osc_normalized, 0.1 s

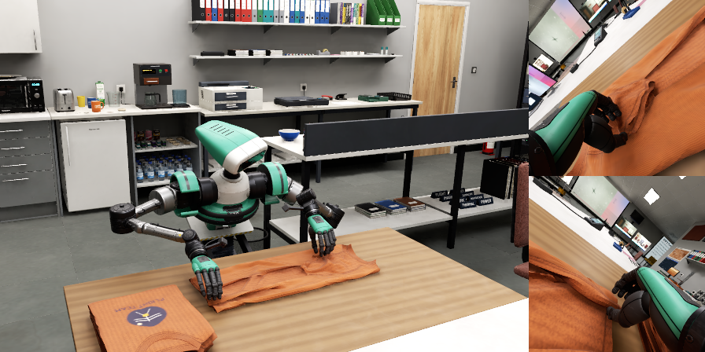R 731 -289 36, 49 0 -87, 87 -1 49, 27, tips 15 26 124, 21 68 125, 4 68 125, -12 68 121, -27 69 109. L 581 183 41, 17 1 -99, -99 1 -17, 32, tips 15 -24 124, 21 -70 126, 4 -70 125, -13 -70 122, -28 -72 109. Base. Camera 2097 -781 819, -87 42 -26, 43 90 1

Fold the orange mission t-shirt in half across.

[-0.065, 0.006, 0.008, 0.000, 0.054, 0.000, 0.45, 0.000, 0.000, 0.000, 0.000, 0.000, 0.000, 0.000, 0.000, 0.000, 0.000, 0.000, 0.000, 0.000, 0.000, 0.000, -0.010, 0.000, 0.023, 0.000, 0.000, 0.000, 0.34, 0.000, 0.000, 0.000, 0.000, 0.000, 0.000, 0.000, 0.000, 0.000, 0.000, 0.000, 0.000, 0.000, 0.000, 0.000, 0.000, 0.000, 0.000]
